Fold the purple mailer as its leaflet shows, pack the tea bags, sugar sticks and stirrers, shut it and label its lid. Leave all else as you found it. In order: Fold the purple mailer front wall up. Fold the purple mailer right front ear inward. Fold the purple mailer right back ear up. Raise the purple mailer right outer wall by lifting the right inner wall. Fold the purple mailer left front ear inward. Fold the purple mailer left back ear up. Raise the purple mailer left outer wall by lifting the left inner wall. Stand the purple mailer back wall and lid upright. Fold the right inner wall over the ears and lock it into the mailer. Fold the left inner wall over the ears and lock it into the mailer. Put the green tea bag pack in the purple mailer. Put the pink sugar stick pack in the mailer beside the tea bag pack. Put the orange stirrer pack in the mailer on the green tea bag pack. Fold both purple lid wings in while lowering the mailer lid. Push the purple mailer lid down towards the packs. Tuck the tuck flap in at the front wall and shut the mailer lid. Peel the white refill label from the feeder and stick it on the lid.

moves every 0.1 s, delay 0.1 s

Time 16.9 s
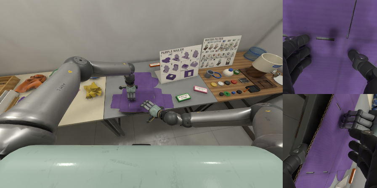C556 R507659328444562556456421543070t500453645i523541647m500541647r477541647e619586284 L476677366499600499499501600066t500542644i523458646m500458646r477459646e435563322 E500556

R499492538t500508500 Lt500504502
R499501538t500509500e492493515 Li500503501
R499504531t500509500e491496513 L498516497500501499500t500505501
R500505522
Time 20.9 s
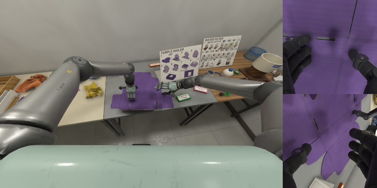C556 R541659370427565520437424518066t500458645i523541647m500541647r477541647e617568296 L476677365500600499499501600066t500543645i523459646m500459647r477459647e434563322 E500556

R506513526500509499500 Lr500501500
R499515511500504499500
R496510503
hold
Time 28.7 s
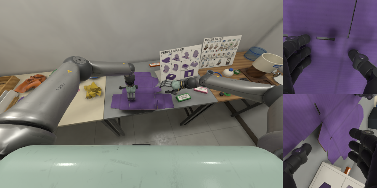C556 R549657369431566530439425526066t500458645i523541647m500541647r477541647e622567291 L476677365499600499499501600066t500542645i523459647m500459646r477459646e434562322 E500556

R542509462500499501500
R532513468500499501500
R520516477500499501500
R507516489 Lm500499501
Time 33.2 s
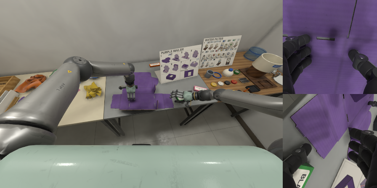C556 R566666352429564529440424524066t500458645i523541647m500541647r477541647e632567275 L476677366499600499499501600066t500542645i523459647m500459647r477459646e434563322 E500556

Lt500503501
hold
R499501501
R497504505
R494506509
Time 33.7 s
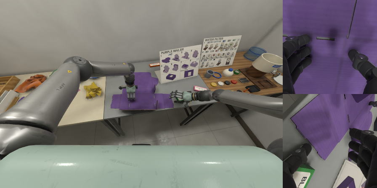C556 R566667352429565529440424524066t500458645i523541647m500541647r477541647e631568276 L476677366499600499499501600066t500542645i523459647m500459647r477459646e434563322 E500556

R492506509 Lm500498500
R491504506
R490502504
R490501501t500498500
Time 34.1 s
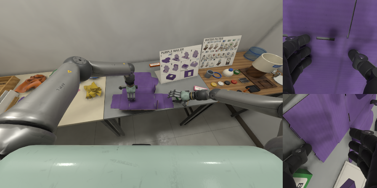C556 R563669355429565529440424524065t500459645i523541647m500541647r477541647e629570279 L476677366499600499499501600066t500542645i523459647m500459647r477459646e434563322 E500556

R490501501
Rt500499501
Rt500500501
hold
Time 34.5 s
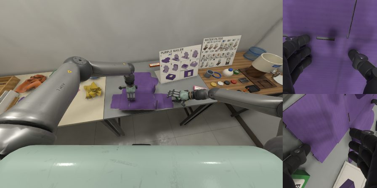C556 R562669356431566529439425524067t500456644i523541647m500541647r477541647e628570280 L475677366499600499499501600066t500542645i523459647m500459646r477459646e434563322 E500556

Rt500501501 Lm500499501
Lr500500501
Rt500502501
hold
Lt500503500r500499500
R494500500t500502501
R495496500t500503501
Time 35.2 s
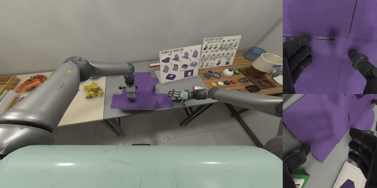C556 R562669356431566529439425524068t500456645i523541647m500541647r477541647e629569280 L476677366499600499499501600066t500542645i523459647m500459647r477459647e434563322 E500556

R494490500
R493482500t500505501
R490474500t500506501
R487470500t500507500 Li500507500
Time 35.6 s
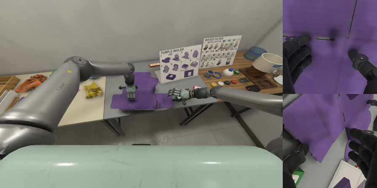C556 R561663356430566529439424524070t500454646i523541647m500541647r477541647e630567278 L476677365499600498499502600066t500542645i523459647m500459647r477459647e434563322 E500556

R482466500t500508500e505486497
R478466500t500508500
R474468501 Lt500503501
R471472501t500506499
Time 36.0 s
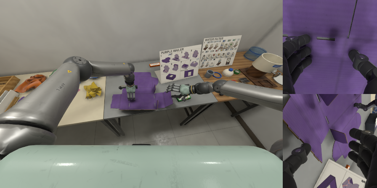C556 R555649355430565529439424524066t500457646i523541647m500541647r477541647e633561276 L476677365499600499499501600066t500543645i523459646m500459647r477459647e434563322 E500556

R468474501t500505499 Lr500498500
R465477501
R463482501500500501500
R462487500t500501500e491499516 Lm500498500
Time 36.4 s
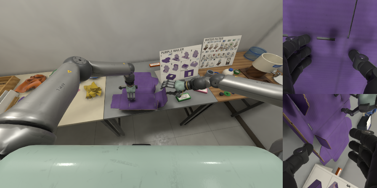C556 R542638355430565529440424524062t500461645i523541647m500541647r477541647e632559278 L476677366499600499499501600066t500543645i523459646m500459647r477459646e434563322 E500556

R461492500t500499500e489500518
R461497500t500498500e487504519 Lr500500501
R461502500t500497500e485507520 Li500506501m500498501
R462506500t500497500e483508521 Lr500501500
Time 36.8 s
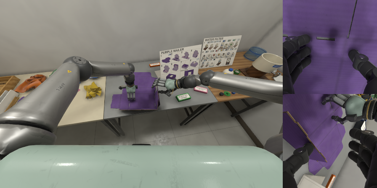C556 R525635355429565529440424524062t500461645i523541647m500541647r477541647e627559285 L476677365499600499499501600066t500543645i523459646m500459646r477458646e434563322 E500556

R463510500t500496500
R466514500 Lt500503501r500501500
R473514500t500496500
R481511500
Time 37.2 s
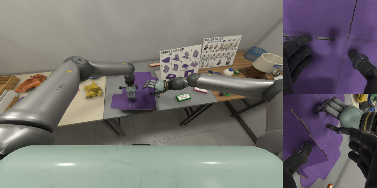C556 R510640355429565529440424524065t500459645i523541647m500541647r477541647e619564294 L476677365499600499499501600066t500542645i523459646m500459646r477458646e434562322 E500556

R489506500 Li500507501
Lr500502501
hold
Rt500498501
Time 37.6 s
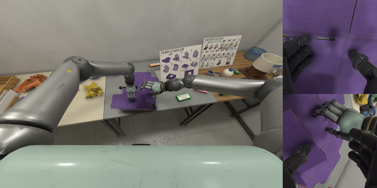C556 R507642355429564529440424524066t500457645i523541647m500541647r477541647e616566297 L476677365499600499499501600066t500542645i523459647m500459647r477458647e434562322 E500556

Lr500502500
hold
R502500501
R517497502
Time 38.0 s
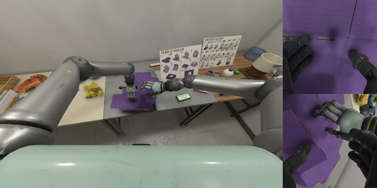C556 R507642355429564529440424524067t500457645i523541647m500541647r477541647e616566297 L476677365500600499499501600066t500543645i523459647m500459647r477459647e434562322 E500556

R534494503t500499500
R543494502e522488478
R543495502e520488478 Lr500502500
R542498502e517492479
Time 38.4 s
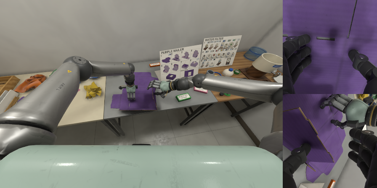C556 R522640355429565529440424524067t500456645i523541647m500541647r477541647e623563290 L476677365499600499499501600066t500543645i523459647m500459647r477459647e434562322 E500556

R541501502t500501500e515494480 Lt500505501i500505501m500496500r500501500
R542500502e514493480 L498512498t500506501i500503501m500495500r500499500
R540497501500499500500 L498509498m500494500
R529491501499494498500 L498499498t500507501i500502501r500498500
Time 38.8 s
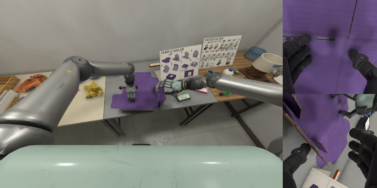C556 R541639356429564529440423524067t500456645i523541647m500541647r477541647e631559280 L476677365499600499499501600068t500543645i523459647m500457647r477459647e434562322 E500556

R517485502498488495500 L498488497499500499500i500501501m500498500
R501481502498482491500 L497475495496494498500t500502500i500498500m500501500
R487481500498476489500 L495466490493487497500t500498499i500496499m500502500r500499500
R478485500499474488500 L493466485490481496500
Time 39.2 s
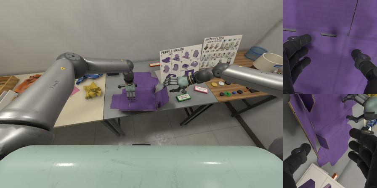C556 R546633355431571513430430512067t500456645i523541647m500541647r477541647e630554279 L475670362501600495493505600076t500548646i523460647m500454647r477457647e430559320 E500556

R475491500500474488500 L492470483488477495500m500502500
R474497501501473488500e453475548 L492472480487475493500
R473501501502473488500e446477545 L492474478488475492500t500499500i500499500
R474505500503474488500 L490478475488475491500
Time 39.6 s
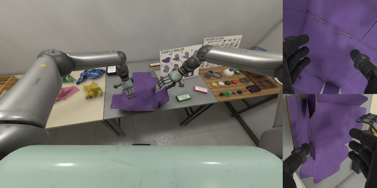C556 R537631355444582488420443481067t500457645i523541647m500541647r477541647e615545299 L473657355514597481460523589072t500546645i523457647m500456647r477457647e419555319 E500556

R476510499504473488500 L489480472489475490500
R478513499506473489500 L489483469490475489500
R480515499507474490500 L489487469492476488500e447512469
R484518498508474491500 L489490466493475487500e444513460
